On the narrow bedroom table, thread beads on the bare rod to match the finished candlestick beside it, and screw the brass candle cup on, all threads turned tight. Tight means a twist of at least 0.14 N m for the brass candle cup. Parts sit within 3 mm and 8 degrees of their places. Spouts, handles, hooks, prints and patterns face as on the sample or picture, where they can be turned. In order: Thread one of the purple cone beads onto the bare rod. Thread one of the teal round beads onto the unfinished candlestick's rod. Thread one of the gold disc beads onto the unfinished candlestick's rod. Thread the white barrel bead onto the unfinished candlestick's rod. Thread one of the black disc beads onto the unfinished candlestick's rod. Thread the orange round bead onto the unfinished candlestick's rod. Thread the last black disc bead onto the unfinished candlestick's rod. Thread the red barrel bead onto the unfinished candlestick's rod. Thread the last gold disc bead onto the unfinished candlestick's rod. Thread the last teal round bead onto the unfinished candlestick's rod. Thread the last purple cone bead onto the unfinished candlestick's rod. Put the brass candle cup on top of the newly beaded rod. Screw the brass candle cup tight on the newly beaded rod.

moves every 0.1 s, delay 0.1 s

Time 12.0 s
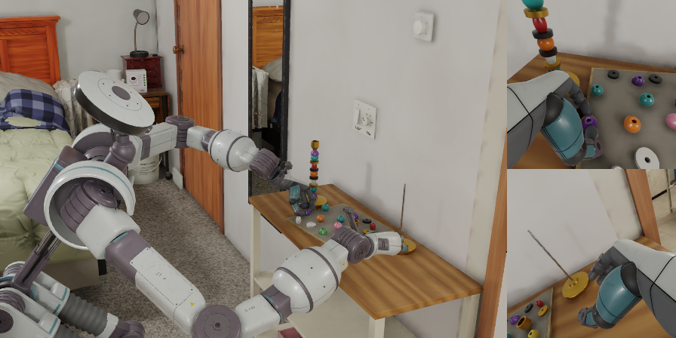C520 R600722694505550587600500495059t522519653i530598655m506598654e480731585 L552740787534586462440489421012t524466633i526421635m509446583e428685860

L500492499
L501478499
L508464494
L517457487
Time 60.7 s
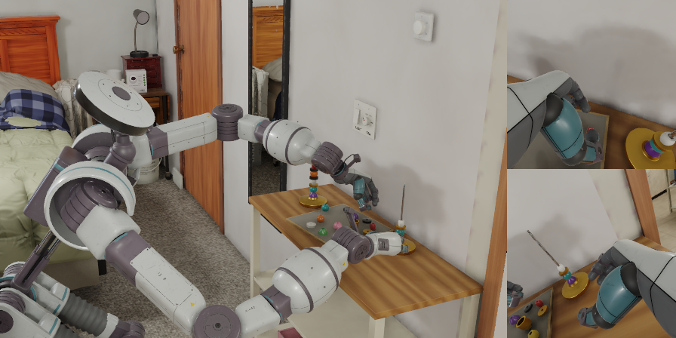C520 R600722694505550587600500495059t522519653i530598655m506598654e480731584 L601721759541586469451491413021t524471634i525413635m508446593e474665826

L477510554499495501500e470503534
L477512553498495502500e471504531
L478511553498495502500e469504530
L479510551499495502500e470505527
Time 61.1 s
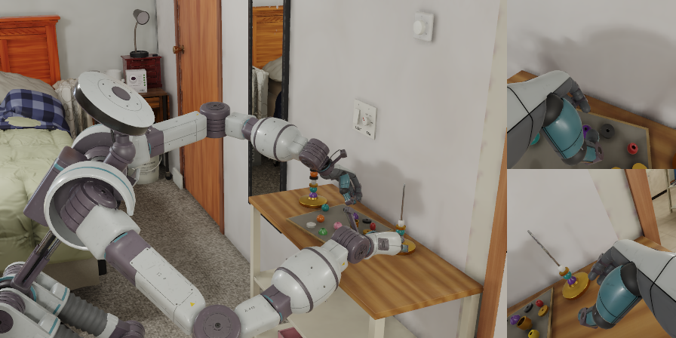C520 R600722694505550587600500495059t522519653i530598655m506598654e480731584 L592725782542586470458489410021t524471634i525413635m508446593e461667840

L483507542499496501500e475503521
L487507530499497501500
L493504515
hold
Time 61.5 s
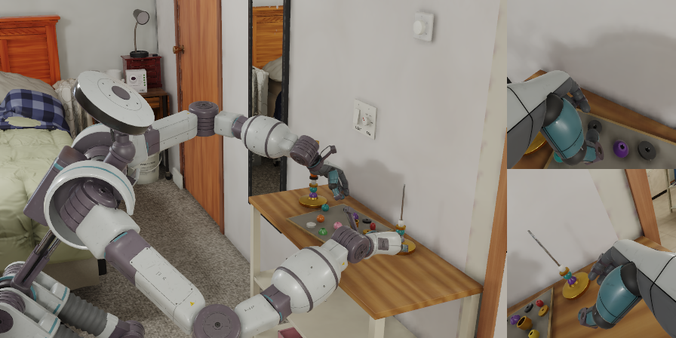C520 R600722694505550587600500495059t522519653i530598655m506598654e480731584 L585728797542586470463487408021t524471634i525413636m508446593e452668846

hold
hold
L509506496
L517513492
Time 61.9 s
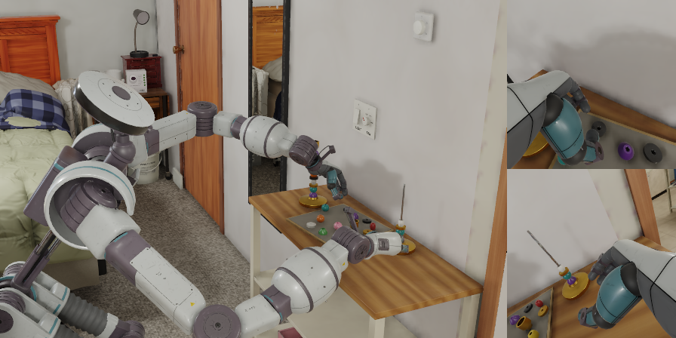C520 R600722694505550587600500495059t522519653i530598655m506598654e480731584 L585728797542586471463487408022t524471634i525413635m508446593e453668846

L516522491
L509526495e509509493
L502524499e504508497
L500515500t500498500i500502500e503505498
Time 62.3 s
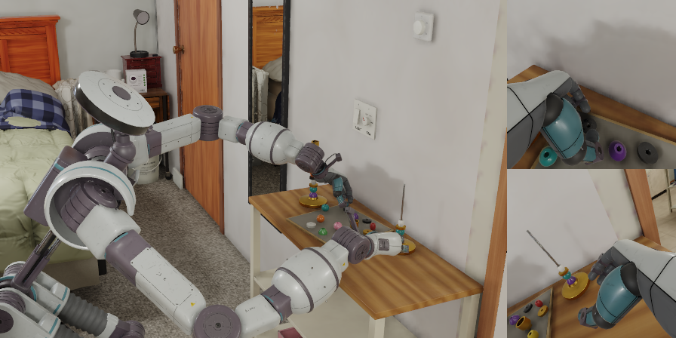C520 R600722693505550587600500495059t522519653i530598655m506598654e480731584 L590738795542586471463487408022t524471634i525413635m508446593e458672842

L499508500t500495500i500505500
Li500505500
L500504499i500505500
L500504499t500498499i500504500
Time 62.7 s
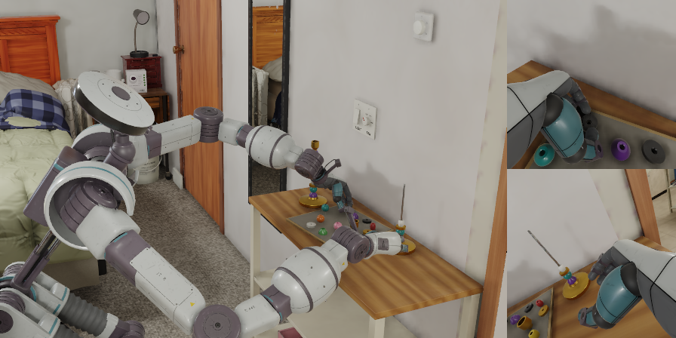C520 R600722694505550587600500495059t522519653i530598655m506598654e480731584 L590740795542586471463487408015t524467634i526418635m508446593e458673842

Lt500502500i500501501
Lt500501499i500501500m500500499
L500503499t500500499m500500496
Lt500498499i500503499
L500502499i500502500m500500496
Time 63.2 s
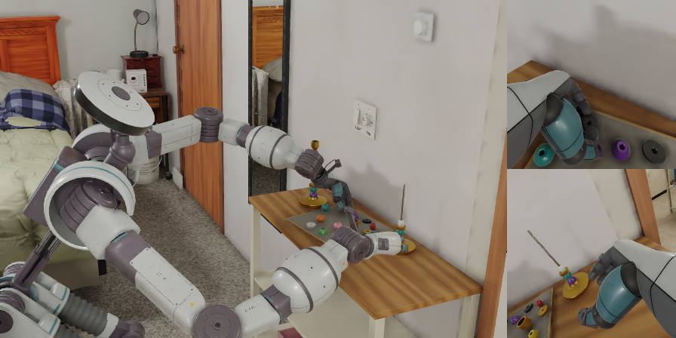C520 R600722694505550587600500495059t522519653i530598655m506598654e480731584 L590740795542586471463487408014t524467633i526420634m508445589e458673842

Lm500500496
Lm500500496
L500502499m500500497
Lm500500498
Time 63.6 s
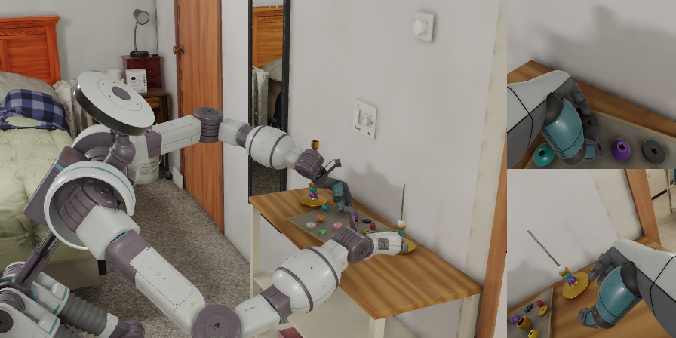C520 R600722694505550587600500495059t522519653i530598655m506598654e480731584 L590740795542586471463487408014t524467633i526419635m509445585e458673842

hold
L500500499
L500489498
L501475496
L504461489500501500500i500503499e504485496
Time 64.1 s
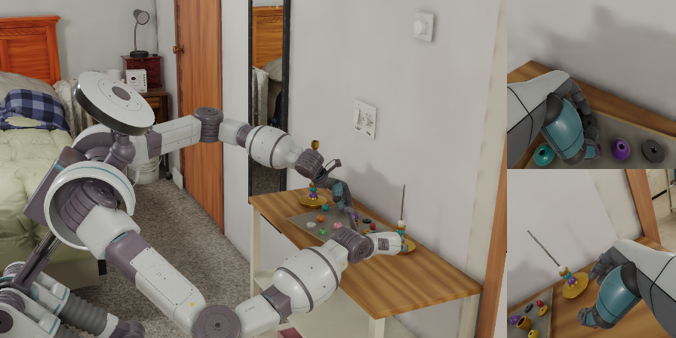C520 R600722694505550587600500495059t522519653i530598655m506598654e480731584 L590736794542586471463487408014t524467633i526419635m509445584e458671842

L507456481500502500500e509480491
L512459470500503500500m500500501e515481485
L515464464500504500500e520484480
L516468459500504500500e523485476
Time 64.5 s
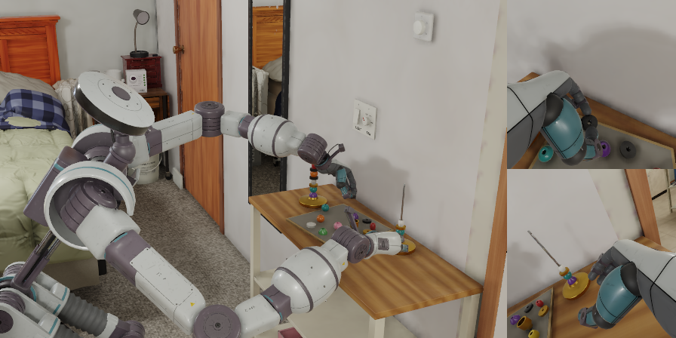C520 R600722694505550587600500495059t522519653i530598655m506598654e480731584 L594721785541586469460487409014t524467633i526419635m509445584e463664837

L516467459500504500500e521485476
L515468458500504500500e522486474
L515468459500504500500e522485472
L516469459500504500500e520485472
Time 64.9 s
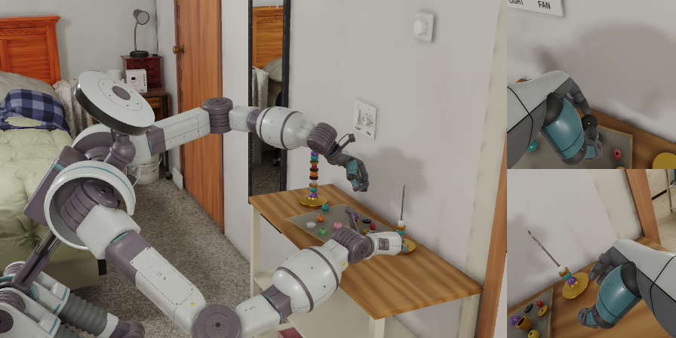C520 R600722694505550587600500495059t522519653i530598655m506598654e480731584 L600707768539586467455487412014t524467633i526419635m509445585e473658826

L517465459500504499500e519484471
L515470459500504500500e519486469
L516468459500504500500e518486468
L516468459500504499500e518485466
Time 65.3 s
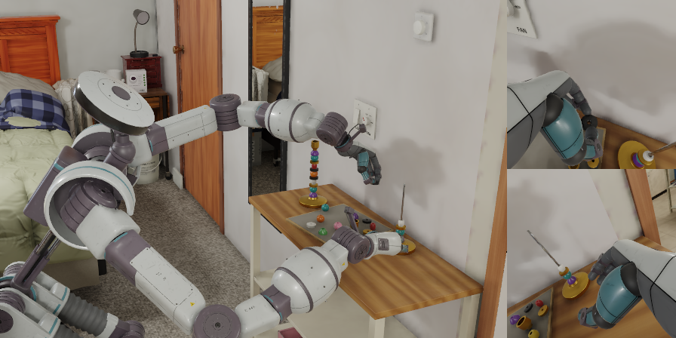C520 R600722694505550587600500495059t522519653i530598655m506598654e480731584 L607694751537586465450486415014t524467633i526419635m509445585e481652813

L516468459500504499500e516487466
L517471459500504499500e517489463
L519474461500504499500e516488461
L523489467
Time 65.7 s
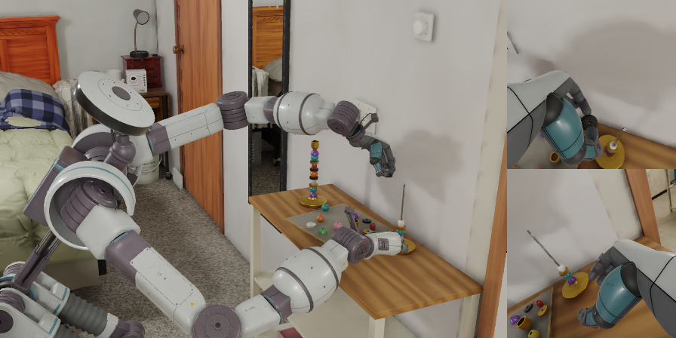C520 R600722694505550587600500495059t522519653i530598655m506598654e480731584 L614681734535586463445487418014t524467633i526419635m509445585e488646798

L525502475
L519511485
L510514493
L503509499500500499500
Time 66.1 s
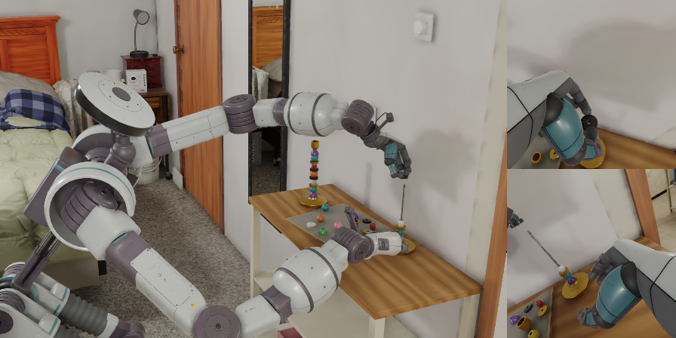C520 R600722693505550587600500495059t522519653i530598655m506598654e480731584 L622682725534586462444487419014t524467633i526420635m509445585e493649787

L500504500
hold
hold
hold
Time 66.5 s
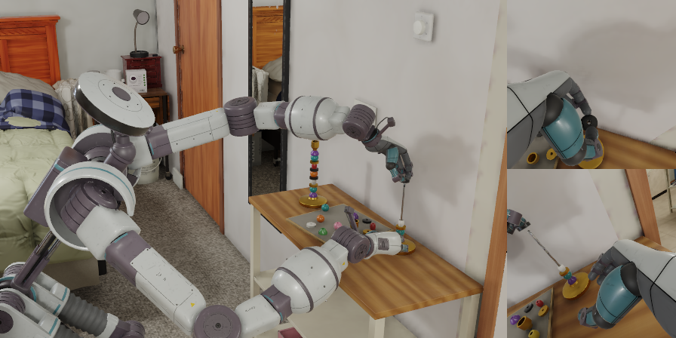C520 R600722694505550587600500495059t522519653i530598655m506598654e480731584 L623684725535586462443487419014t524467633i526420635m509445585e493649787

hold
L500501500
L500502500
L501504499
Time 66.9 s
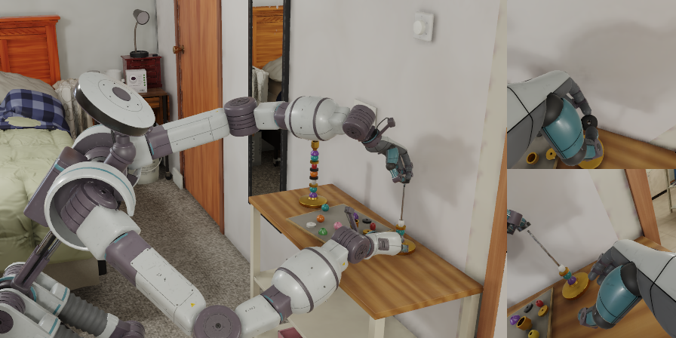C520 R600722694505550587600500495059t522519653i530598655m506598654e480731584 L623684725535586462443487419014t524467633i526420635m509445585e493650787

L501505499
L500506499
L500506500
hold
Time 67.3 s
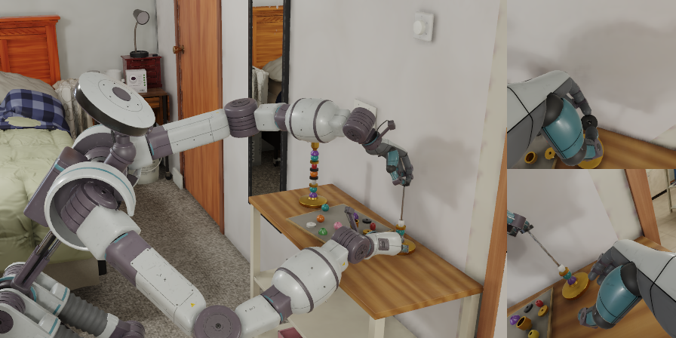C520 R600722694505550587600500495059t522519653i530598655m506598654e480731584 L623687725535586462443487419014t524467633i526419635m509445585e493651788

L500502500
hold
hold
hold
L500509500e500501501
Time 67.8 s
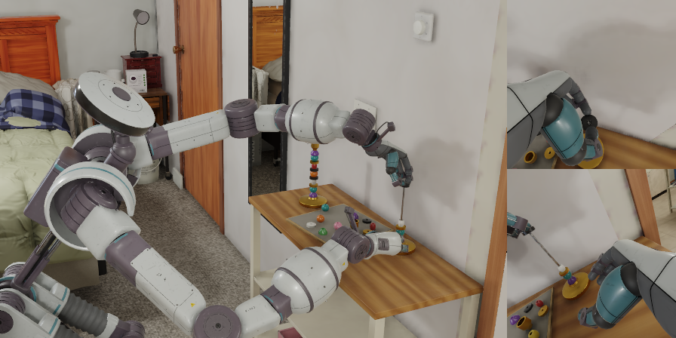C520 R600722694505550587600500495059t522519653i530598655m506598654e480731584 L623687725535586462443487419014t524467633i526419635m509445585e493651788

L500519500e501507502
L500530500e502512503
L500535500e502516504
L500538500e502517504
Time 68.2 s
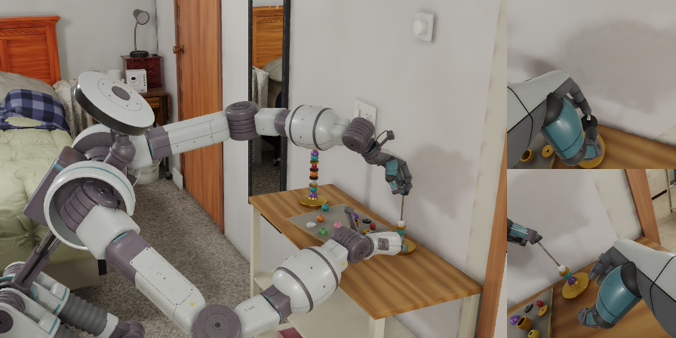C520 R600722694505550587600500495059t522519653i530598655m506598654e480731584 L623698724535586462443487419014t524467633i526419635m509445585e493655789

L500536500e502518503
L500535500e502517502
L500529500e501513502
L499524500
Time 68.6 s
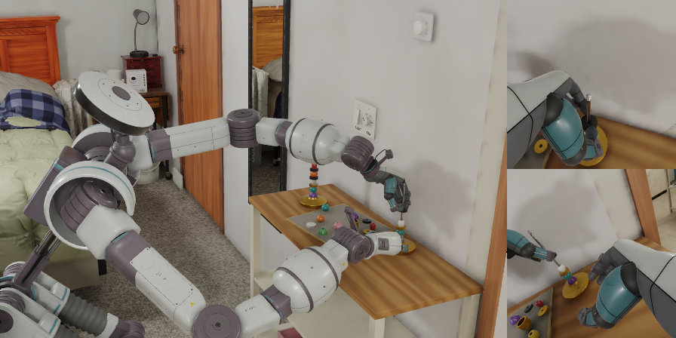C520 R600722694505550587600500495059t522519653i530598655m506598654e480731584 L623712725535586462443487419014t524467633i526420635m509445585e494662790

L500516500t500499500
L500509500t500499500i500501500
L500504500t500501500i500499500
hold
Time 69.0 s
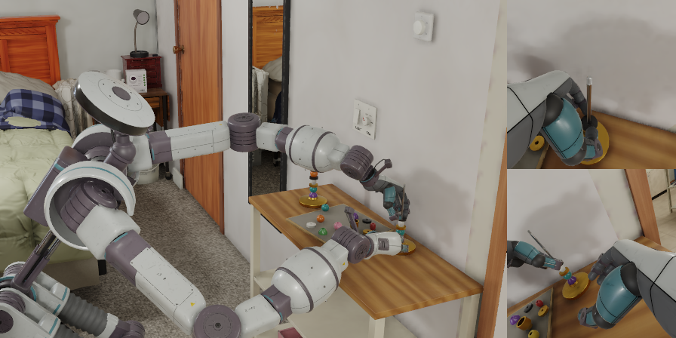C520 R600722694505550587600500495059t522519653i530598655m506598654e480731584 L623716725535586462443487419014t524467634i526419635m509445585e494665790

Lt500502500i500498500
Lt500502500
Lt500504500i499494500m500500504
Lm500500506
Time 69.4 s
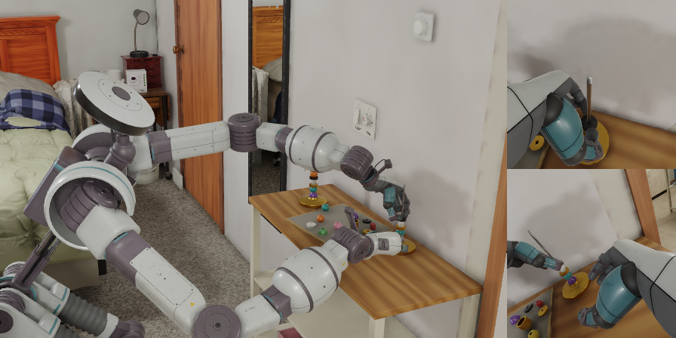C520 R600722694505550587600500495059t522519653i530598655m506598654e480731584 L623716725535586462443487419020t524471633i525415635m509446587e494665790

Lm500500506
L498500501m500500504
L489498508
L478496516500501500500t500499500i500501500
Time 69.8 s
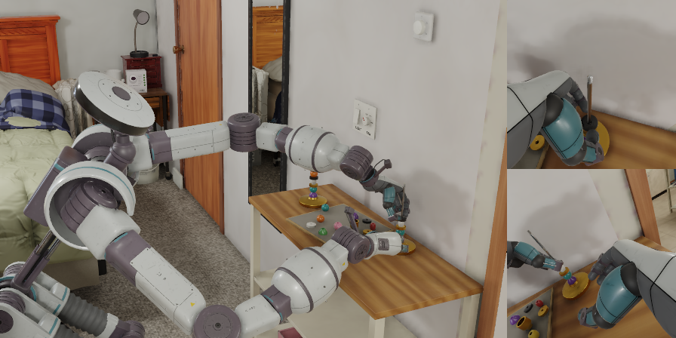C520 R600722693505550587600500495059t522519653i530598655m506598654e480731584 L621716725535586462443487419022t524472633i525413635m508446592e493664792

L467497527500505500500m500500501e479494547
L460501534500510500500e471496558
L458506539500514500500e464502564
L458509539500518499500e460506563
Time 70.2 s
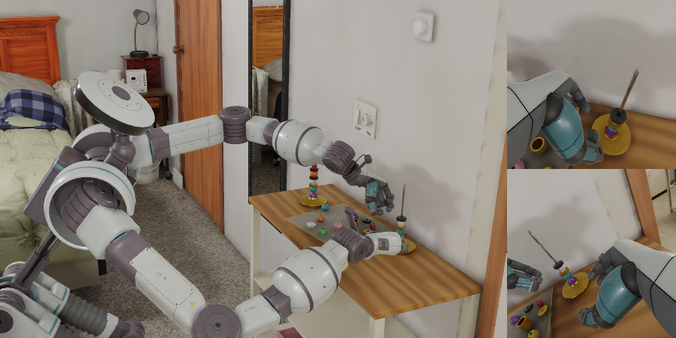C520 R600722694505550587600500495059t522519653i530598655m506598654e480731584 L604717740531586458432489427021t524471633i525413635m508446593e482663814

L459512539500519499500e458509559
L459511538500520499500e455509555
L459512539500520500500e455509549
L460509539500520499500e452508546
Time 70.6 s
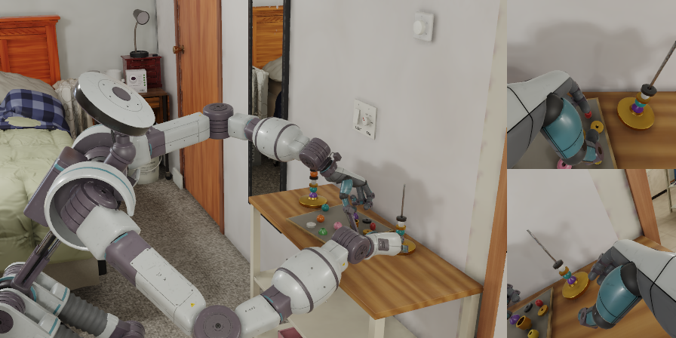C520 R600722694505550587600500495059t522519653i530598655m506598654e480731584 L587722755520586453415491448021t524471633i525413635m508446593e464666836

L459511539500519499500e451509542
L459512539501519499500e451509538
L460511538501519499500e454508532
L462511536500519499500e454508529
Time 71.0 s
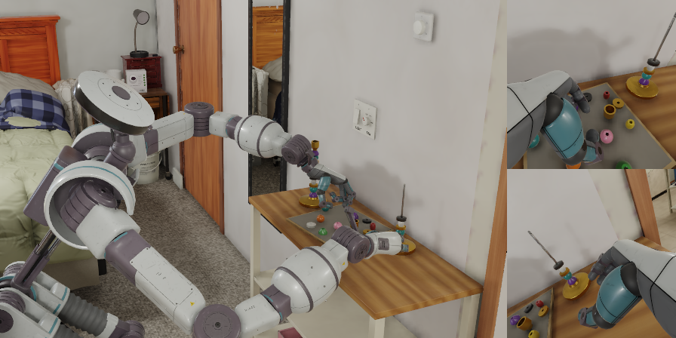C520 R600722694505550587600500495059t522519653i530598655m506598654e480731584 L571726768510586451405494469021t524471633i525413635m508446593e445670852

L469507530500516499500
L477507522500511500500
L489503511500506500500
L497502504
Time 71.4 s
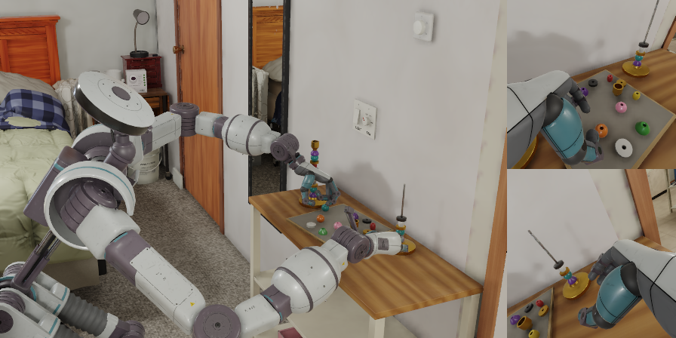C520 R600722694505550587600500495059t522519653i530598655m506598654e480731584 L561729778503586450401495485021t524471633i525413635m508446593e433672858

hold
hold
L501504488
L502510477
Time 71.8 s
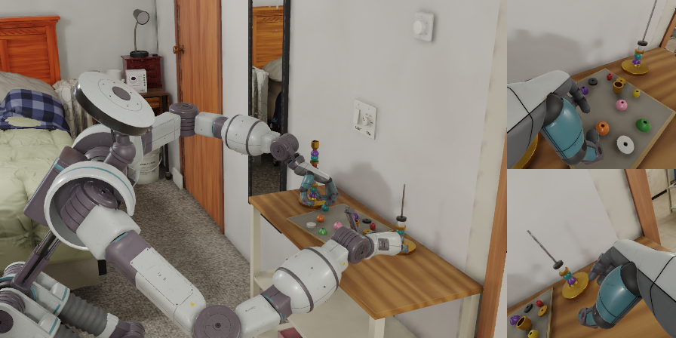C520 R600722694505550587600500495059t522519653i530598655m506598654e480731584 L561729776503586450401495485021t524471633i525413635m508446593e434672858

L502521477e512504494
L502528487e508506496
L500526496
L499518500t500499500i500502500
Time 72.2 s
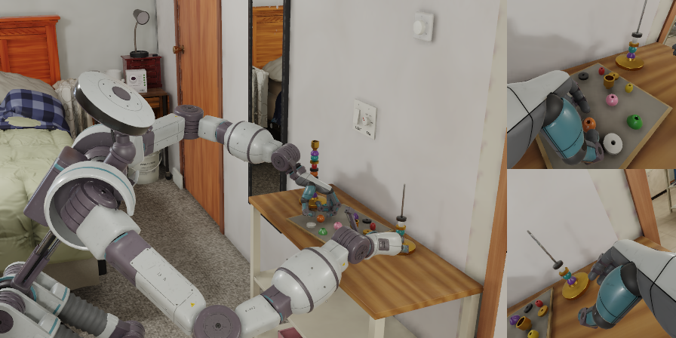C520 R600722693505550587600500495059t522519653i530598655m506598654e480731584 L562739770503587450401495486021t524471633i525413635m508446593e438675856

L500508500t500495500i501505500
L500504499
Lt500496500i500505501
Li500504501
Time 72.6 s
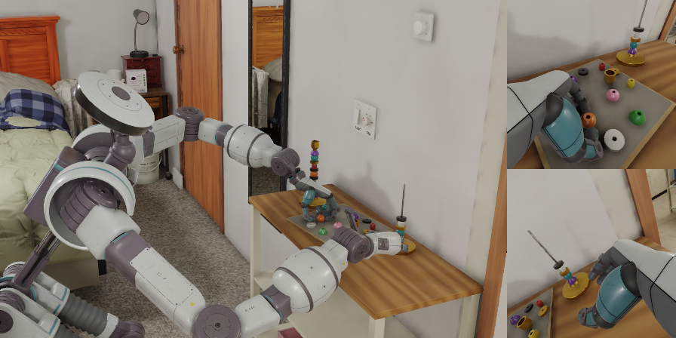C520 R600722694505550587600500495059t522519653i530598655m506598654e480731584 L562740770504586450401496485014t524466633i526418635m508446593e438676856

Lt500498500i500504501
Lt500501499i500501499m500500499
L499503500t500499498i500502498m500500497
L499502500t501497498i501503498m500501496
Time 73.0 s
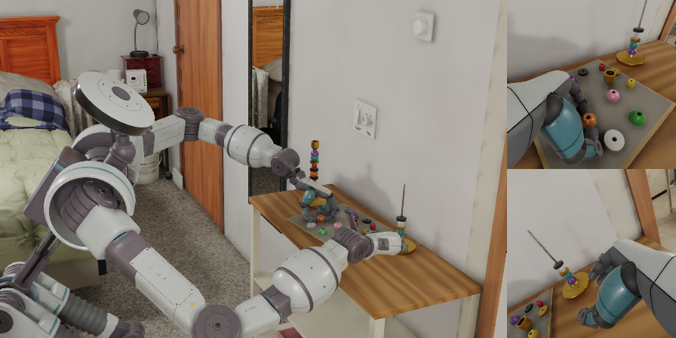C520 R600722694505550587600500495059t522519653i530598655m506598654e480731584 L562741770504586450401496485014t524467633i526420634m509446592e438676856

Lm500500496
Lt500497500i500504500m500500496
Lm500500496
Lt500497499i500505499m500500496
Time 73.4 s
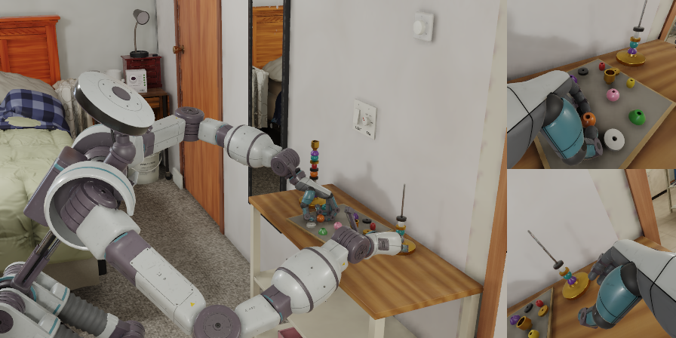C520 R600722694505550587600500495059t522519653i530598655m506598654e480731584 L562741770503586450401495485012t524465633i526421635m509446586e438676856

Lt501496499i501505499m500500496
Lm500500496
L500499500
L501487499m500499497
